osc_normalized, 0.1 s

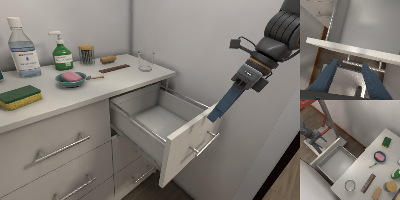R 386 -170 219, 28 25 -93, 8 -97 -24, 61. Camera 248 284 492, 60 -63 -49, -70 -71 7

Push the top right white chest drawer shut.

[-0.004, -0.013, -0.056, 0.026, -0.021, -0.001, 0.05]
